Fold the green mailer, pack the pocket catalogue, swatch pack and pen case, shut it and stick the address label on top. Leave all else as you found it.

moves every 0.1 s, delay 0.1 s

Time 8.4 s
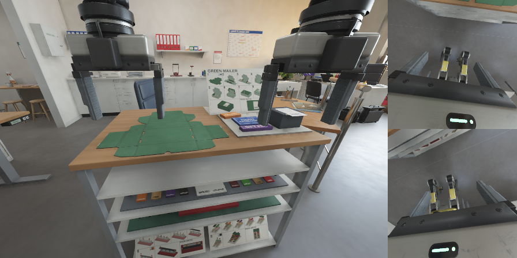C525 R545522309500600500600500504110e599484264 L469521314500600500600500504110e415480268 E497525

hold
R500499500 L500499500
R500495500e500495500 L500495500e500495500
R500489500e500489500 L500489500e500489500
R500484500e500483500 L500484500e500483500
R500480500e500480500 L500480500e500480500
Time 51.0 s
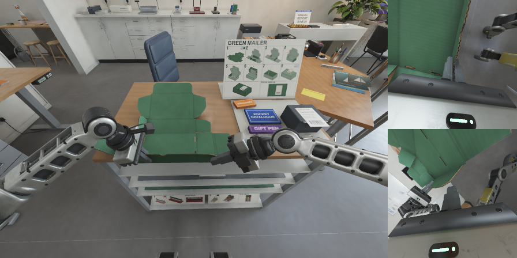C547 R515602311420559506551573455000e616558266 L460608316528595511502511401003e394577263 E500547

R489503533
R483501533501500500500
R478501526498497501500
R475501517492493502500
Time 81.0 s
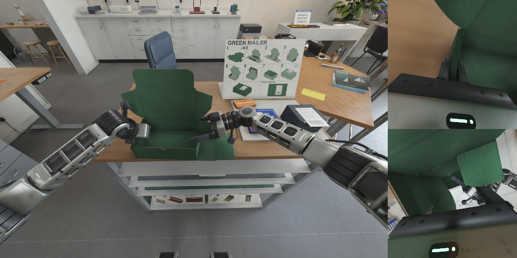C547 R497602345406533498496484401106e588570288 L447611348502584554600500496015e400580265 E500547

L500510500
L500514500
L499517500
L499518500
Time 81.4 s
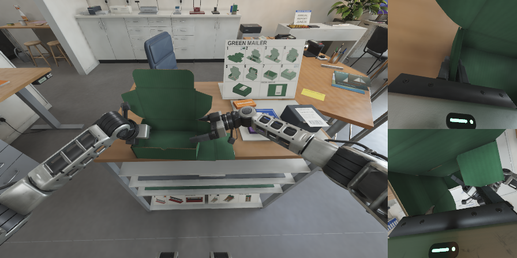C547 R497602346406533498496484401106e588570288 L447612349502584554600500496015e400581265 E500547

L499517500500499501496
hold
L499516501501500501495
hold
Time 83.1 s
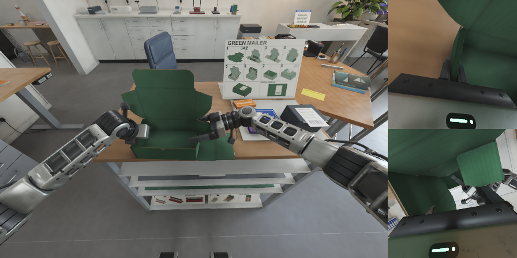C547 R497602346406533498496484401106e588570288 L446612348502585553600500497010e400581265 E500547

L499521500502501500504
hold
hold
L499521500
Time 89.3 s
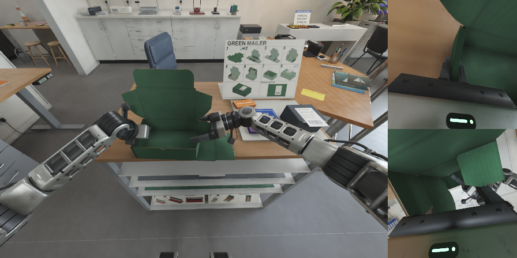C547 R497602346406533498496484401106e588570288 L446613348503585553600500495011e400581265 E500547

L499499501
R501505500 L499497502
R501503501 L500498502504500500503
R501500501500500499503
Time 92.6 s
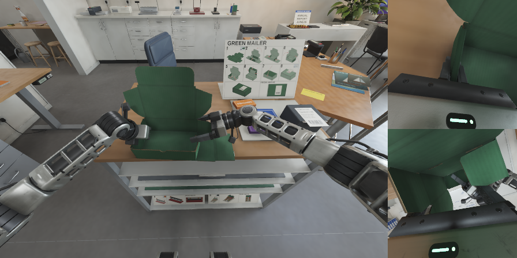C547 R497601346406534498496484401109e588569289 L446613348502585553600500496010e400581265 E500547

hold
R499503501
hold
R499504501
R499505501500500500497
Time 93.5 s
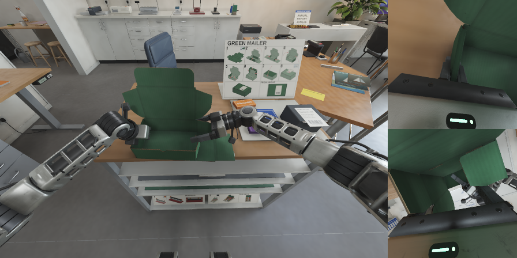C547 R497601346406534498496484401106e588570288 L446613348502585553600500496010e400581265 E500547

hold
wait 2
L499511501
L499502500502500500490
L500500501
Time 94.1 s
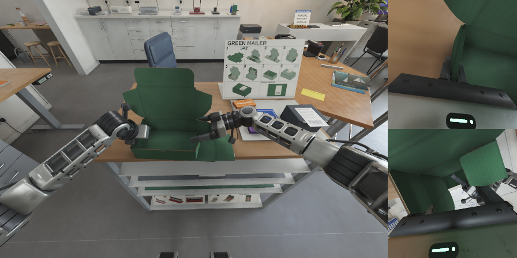C547 R497601346406534498496483402106e588570288 L446613348502585552600500495010e400581265 E500547

hold
R499504499
hold
hold
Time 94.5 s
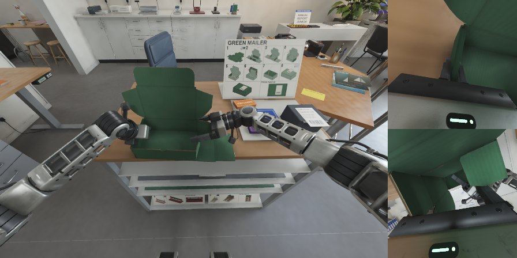C547 R497601345406534498496483402106e588569288 L446613347502585553600500495009e400581264 E500547

R515502506502502499474
R531501513503504498460 L500501502503501500500
R539504515504505497460
R534509509505505497483 L498502502502499500500
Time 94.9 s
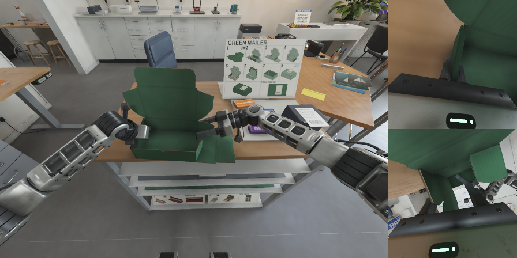C547 R508602349407537503491487401057e593568285 L446612347503584554600500494009e399581264 E500547

R513508490507505495500
R489505473510505493493e525494483
R476504475517505490500 Le497498499
R474504488523505488473
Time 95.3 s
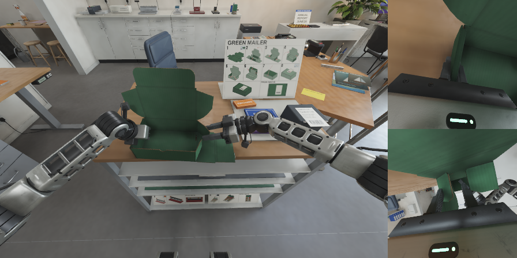C547 R508605343411543515484500401043e600567280 L446612348503584553600500494009e399581264 E500547

R482501501524503488500
R493498511523501488500
R499498515521500487491e498481514
R498498512523497485500e496493508
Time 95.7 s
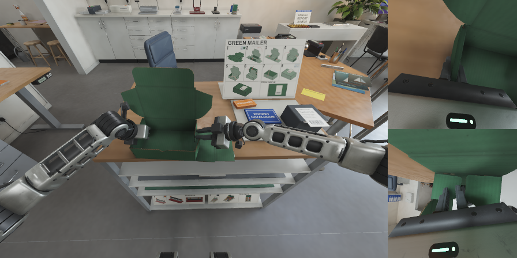C547 R503605345422551537484541410005e602558284 L446612348503585553600501494009e399580264 E500547

R496498509525494482500e494509500
R496500507527491480495e492515498
R495500505530488477500e491511501
R493501504532485475500e492504505
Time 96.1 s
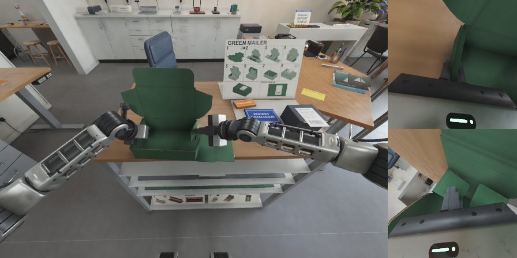C547 R501604348431554547507571430000e600561284 L446612348503584553600500494009e399580264 E500547

R490500505533481476500e491495511
R487500510532477479500
R485501516531475482500
R486500516525478488500
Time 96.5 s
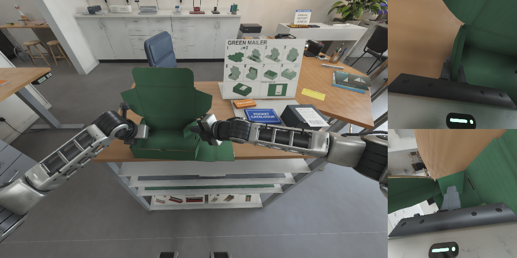C547 R496604351433552553549585479000e596560288 L446612348502584553600501495009e399580265 E500547

R493500509512489494500
R508496497502499500500
R527488482496503505500
R539488469493506507500
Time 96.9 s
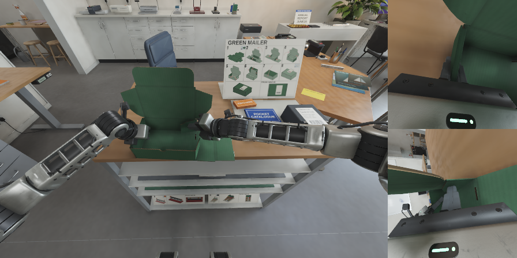C547 R499602350429547552554584498000e599555289 L446612348503585553600500495009e399580265 E500547

R537496460492508506500
R531506454491509504500e532510456 L501503500
R528512451490510503500e527508456 L501503498
R525517451491510503500 L501503497
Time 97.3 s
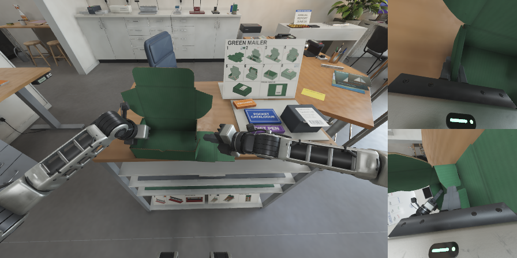C547 R513603331433550555547586480000e613559270 L446612348503584554600500494009e399580264 E500547

R521524451492509504500 L501503496
R516530457494508504500 L500503495
R511534467495507504500 L500503495
R504535483497505503500 L500503496
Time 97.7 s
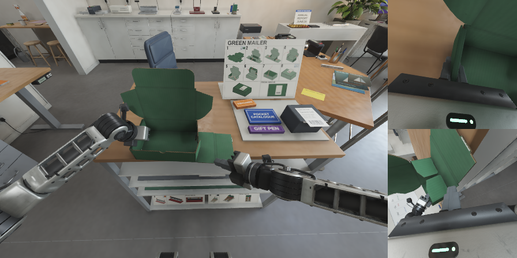C547 R521615313437551558539586467000e618566251 L446612346503584554600500495009e398580263 E500547

R495531504
R489520518
R488505521e489507520
R491490515501500501500e496499516
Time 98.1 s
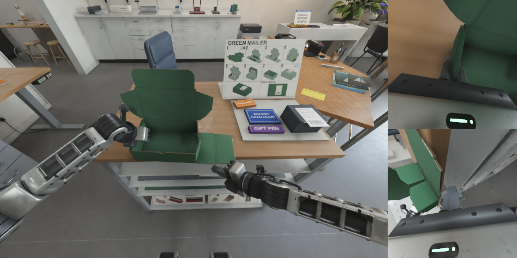C547 R517623318437551559537586465000e612573253 L446612345503584554600500495009e398580263 E500547

R497476507503500504500e503495504
R498468502505500506500e506496494
R494466501508500508500e502502489
R488468503509500507510e498505494
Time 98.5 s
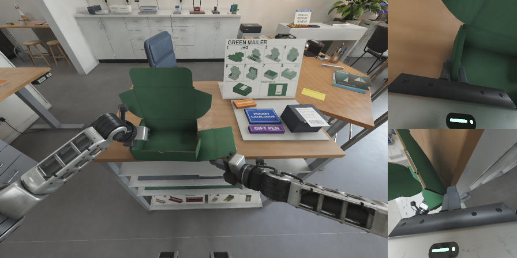C547 R516613319434543561532590470000e614571253 L446612345504584554600499495009e398580263 E500547

R484473506507498503509e495502508
R482475513507495497521e495495525
R488480520508492490500e497483537
R492484525508490486519
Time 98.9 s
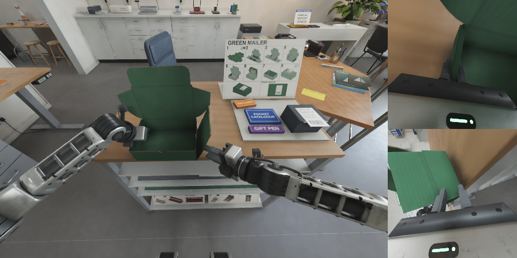C547 R510602323431536563533593482029e612571257 L446612345504584554600498496009e397580262 E500547

R493487526508491485500
R490489523507493488504
R487495518503496493500
R484499514500499495500
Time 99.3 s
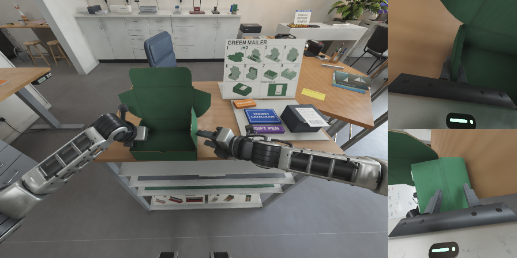C547 R506596333431543559551586497051e610561273 L446612345502585553600499497009e398580263 E500547

R485501511499500493500
R486502510499500489500
R490505508499500483500
R494506506498501478500
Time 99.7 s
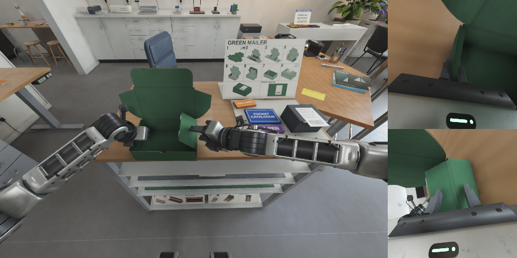C547 R501596338437552558562578497051e604558282 L446612345501585553600501497009e398580263 E500547

R496507504498501477500e475478530
R497507504498501477497e473479528
R498507504498500477500
R498508504498500477500
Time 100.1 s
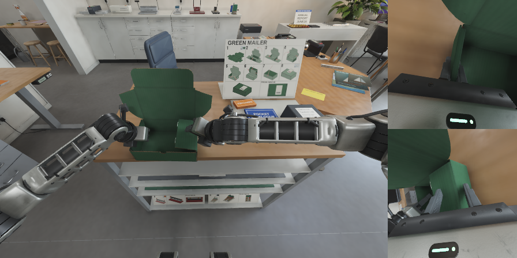C547 R499598340458571557585553496048e594550295 L446612345502585553600501496009e398580263 E500547

R498508504498501477500
R498509503498501477500
R498511503499500477500
R499513503499500479500e465494511
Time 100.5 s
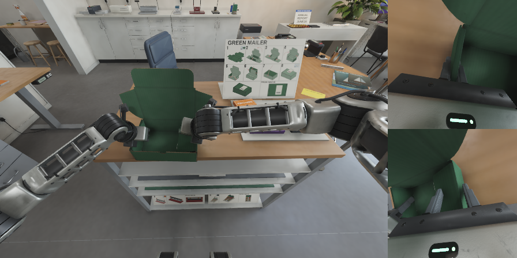C547 R498602341488582555598518495048e575544305 L446612345502585553600501496009e398580263 E500547

R500515503499501483497e469495508
R501516502499500489496e480500504
R501518502499500495500
R501516502
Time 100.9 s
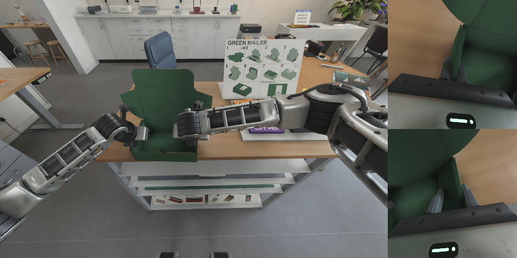C547 R498608342503584554600500495044e566544307 L446612345502585553600500495009e398580263 E500547

R500509501
hold
hold
R507501502500499500490
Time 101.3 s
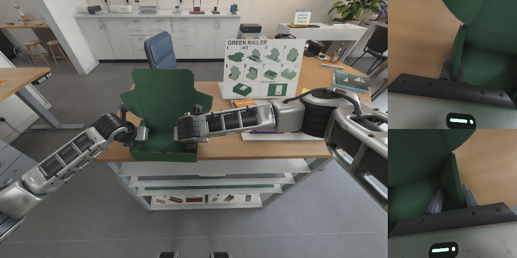C547 R498610343503584554600500495044e566545307 L446612345502585553600500495009e398580263 E500547

R513502503500498500490
R510501503500499500474
R505502502
hold
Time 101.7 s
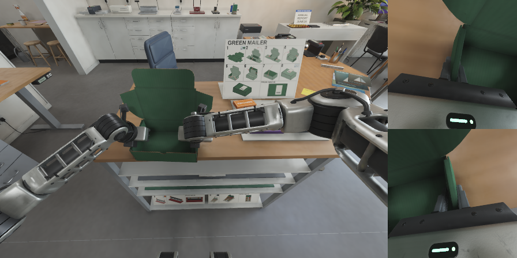C547 R502610343501584554600501496013e570545306 L446612345502585553600501496009e398580263 E500547

R499504501
hold
R499505501
R499509500
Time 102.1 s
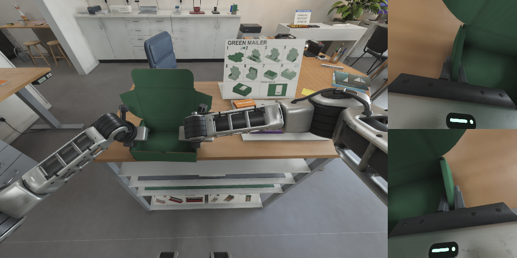C547 R502611343502584554600500496010e570545306 L446612345502585553600500496009e398580263 E500547

R499512500
R499515500
R499517500
R499520499
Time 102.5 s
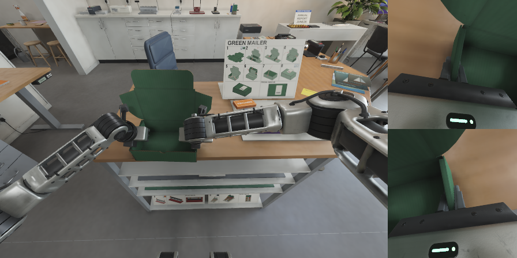C547 R502612344502584554600500496010e570546306 L446613345502585552600501496009e398580264 E500547

R499522500
hold
R500519500
R500510500
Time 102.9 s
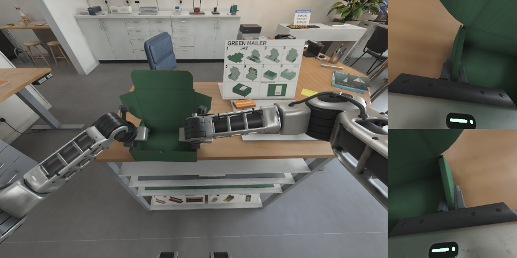C547 R502613344502585553600500497010e569547306 L445613345501586552600501497009e398580264 E500547

R500502500e499497501
R499500500e499497501
R499500501
hold
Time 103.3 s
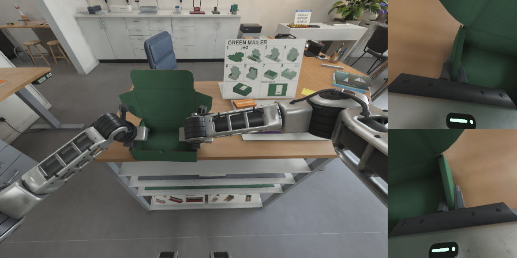C547 R502612343502585553600500496009e570545306 L446612345502584554600501496009e398580263 E500547

hold
B503500504
B512500518
R497501502 B524501536
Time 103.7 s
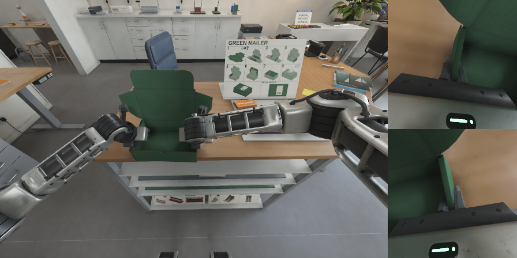C547 R502612343502585553600500496009e570545305 L446612345502584554600501496009e398580263 E500547

L499503502 B535502552
B540502559
L500503501 B540502559
B534502552
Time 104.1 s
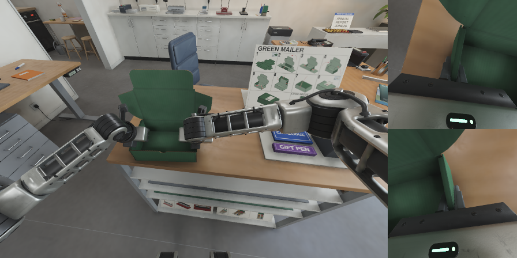C547 R502612343502585553600500496009e571545302 L446612345502584553600500496009e398580263 E500547

B525501538
B512500519
R499501501 L502502500
R500501501 L503502500
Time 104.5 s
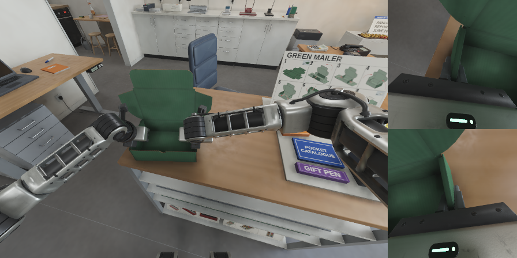C547 R502612343502585553600500496009e569545306 L446612345502584554600501496009e398580263 E500547

hold
hold
hold
R500500500500500500523 L500500500500500500500
hold
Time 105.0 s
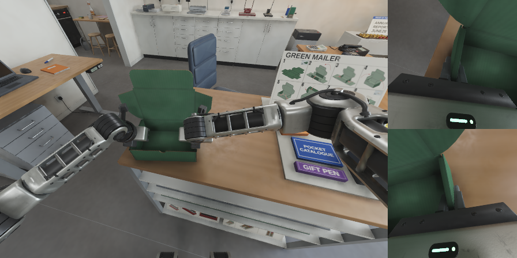C547 R502612343502585553600500496009e570545306 L446612346502584554600501496009e398580263 E500547

hold
hold
R500495497
R499476485
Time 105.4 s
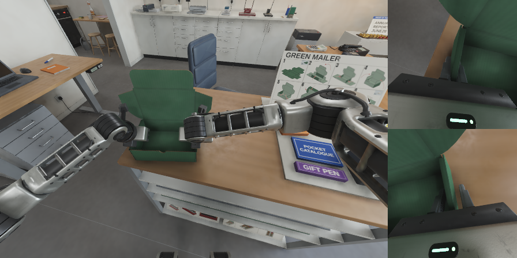C547 R502612343502585553600500496032e570545306 L446612345502584554600501496009e398580263 E500547

R501458474
R508454471e512475501 L500498501
R519460474499502501505 L505498501501499499500
R535473482497508503500 L522498500
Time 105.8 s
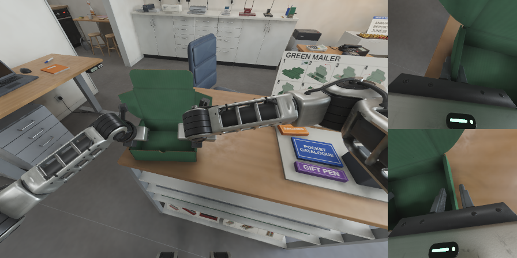C547 R504595333502585553600500496032e576536306 L446611346502584554600501496009e398580263 E500547

R549486490495515506510 L538499498500499500500
R557495496493521508500e552499476 L546499497500498500500
R560500499492525510509e552498470 L546500497
R560502500492526510500 L544500497500498499500
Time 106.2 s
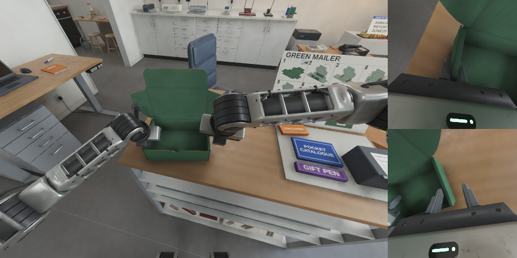C547 R526590329505589545596509472056e597535296 L462611345501584554600500498009e411586270 E500547

R559502500492526510509 L538500498
R559502500491526511500 L522501499
R558501500492525511509 L507502500
R557501500492525510500
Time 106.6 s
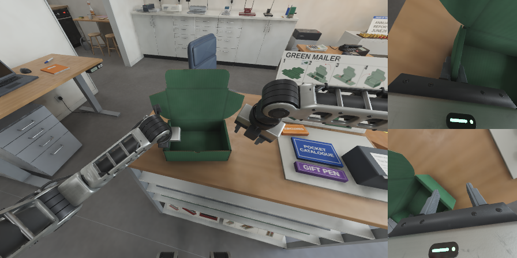C547 R548590329506594533578517440065e612535283 L474611344500584554600500500009e419588273 E500547

R557501500492525510509e524492462 L500501500500500500523
R557502500492525510500 L500501500
R557501501492526510509
R557501501492526510500
